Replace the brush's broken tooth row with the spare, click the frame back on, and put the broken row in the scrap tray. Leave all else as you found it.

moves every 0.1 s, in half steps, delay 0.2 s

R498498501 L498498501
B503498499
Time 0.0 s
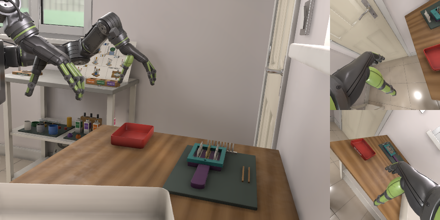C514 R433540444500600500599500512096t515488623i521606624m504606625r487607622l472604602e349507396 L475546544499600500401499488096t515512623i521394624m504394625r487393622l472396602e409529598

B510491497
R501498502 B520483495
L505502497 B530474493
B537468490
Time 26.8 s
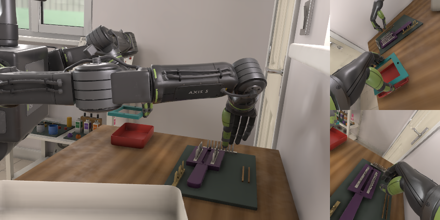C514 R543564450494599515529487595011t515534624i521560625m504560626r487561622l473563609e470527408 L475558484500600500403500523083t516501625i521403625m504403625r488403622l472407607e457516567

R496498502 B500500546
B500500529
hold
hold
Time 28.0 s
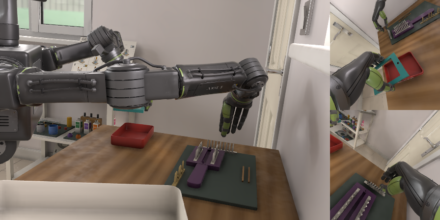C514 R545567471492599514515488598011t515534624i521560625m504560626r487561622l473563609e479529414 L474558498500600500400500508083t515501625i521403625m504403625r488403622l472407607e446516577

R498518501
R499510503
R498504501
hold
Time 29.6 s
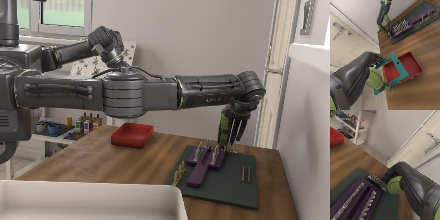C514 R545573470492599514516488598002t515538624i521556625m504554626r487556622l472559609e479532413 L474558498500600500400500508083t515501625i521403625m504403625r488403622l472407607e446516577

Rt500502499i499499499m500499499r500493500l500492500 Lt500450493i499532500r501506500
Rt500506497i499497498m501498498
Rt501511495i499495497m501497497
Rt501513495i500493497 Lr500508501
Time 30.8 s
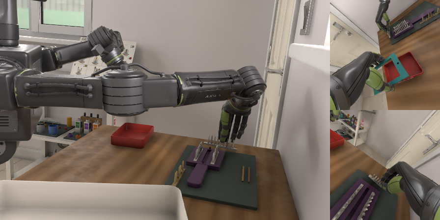C514 R545567470492599514518488598000t515540624i521554625m504551625r487548622l472550609e478529412 L474558498500600500400500508083t514501625i521403625m504403625r488403622l472407607e446516577

R495470504497534499500
R495476509497536499500
R496482510497538499500
R497488508497538499500
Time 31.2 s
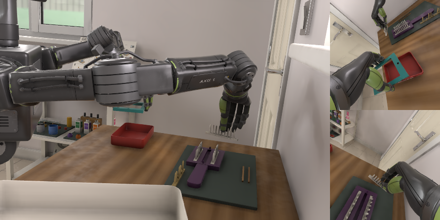C514 R544561471496599513540489591000t515540624i521554625m504551625r487548622l472550609e475523405 L474558498500600500400500508083t514501625i521403625m504403625r488403622l472407607e446516577

R496492506497538499500
R495496504497538499500e486468486 Lt502450493m500516500r501507501
R496496506497538499500
R498496505497538499500
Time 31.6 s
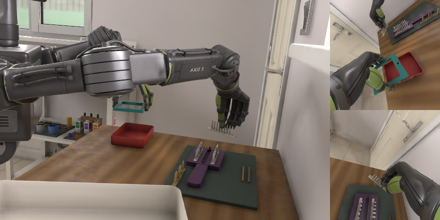C514 R544560472501599512564491576000t515540624i521554625m504551625r487548622l472550609e471518400 L474558498500600500400500508083t515501625i521403625m504403625r488403622l472407607e446516577

R498496505497538499500
R496496506497538499500
R496496506497538499500e493458520
R496498506497540499500
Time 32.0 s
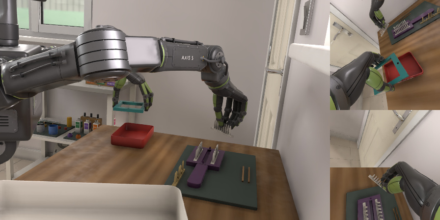C514 R544559473504599509582491556000t515540624i521554625m504551625r487548622l472550609e469510401 L474558498500600500400500508083t515501625i521403625m504403625r488403622l472407607e446516577

R496498506497540499500e499474524
R498498505497538499500
R498498505497538499500e505486528
R496496506496536500500 Lt503450493r500507500
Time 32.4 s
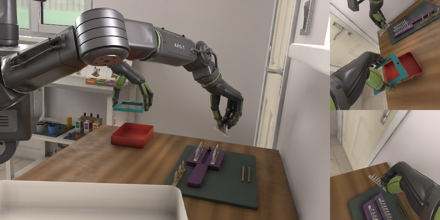C514 R544560474507600506595491530000t515540624i521554625m504551625r487548622l472550609e468504406 L474558498500600500400500508083t515501625i521403625m504403625r488403622l472407607e446516577

R497496508497534499500e511500526
R498496505497526499500
R499500503497516499500
R498498501497508499500
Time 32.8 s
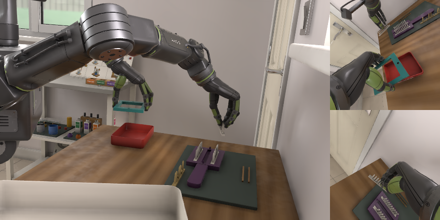C514 R544559475509600502599491507000t515540624i521554625m504551625r487548622l472550609e470502411 L474558498500600500400500508083t516501625i521403625m504403626r487403622l472407607e446516577

R498498501500504500500
hold
hold
hold
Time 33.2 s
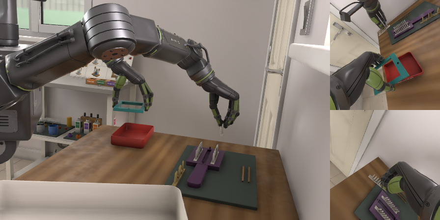C514 R544560475509600501600491503000t515540624i521554625m504551625r487548622l472550609e470502412 L474558498500600500400500508083t516501625i521403625m504403626r487403622l472407607e446516577

hold
B500500495
B500500481
B500500462
B500500449
Rm500499499r501498499 B500500446
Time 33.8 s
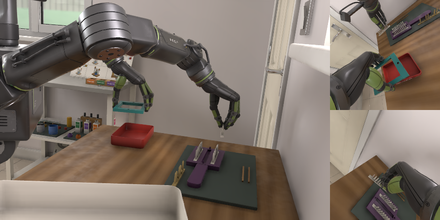C514 R544560466509600500600491498000t515540624i521554625m504551625r487548622l472550609e466502407 L475558493500600500401500513083t516501625i521403625m504403626r487403622l472407607e450516573

B500500454
B500500469
hold
hold
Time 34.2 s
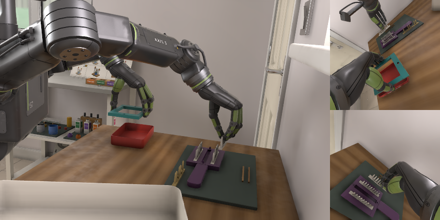C514 R539560443509600499598491484000t515540624i521554625m504552625r487548622l472550609e454502396 L475558480500600500404500527083t516501625i521403625m504403626r487403622l472407607e462516563

hold
hold
hold
R489496509497498495500
